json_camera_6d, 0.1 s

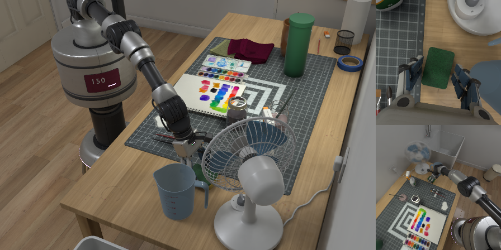R 44 162 1360, 35 81 46, -56 58 -60, 81. Camera 1032, -4 -77 -64
{"arm": {"position": [0.044, 0.162, 1.360], "rotation": [0.754, 0.053, -0.655, -0.558, 0.578, -0.596], "gripper": 0.081}}

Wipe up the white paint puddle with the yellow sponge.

{"arm": {"position": [0.045, 0.165, 1.361], "rotation": [0.750, 0.045, -0.660, -0.558, 0.579, -0.595], "gripper": 0.044}}
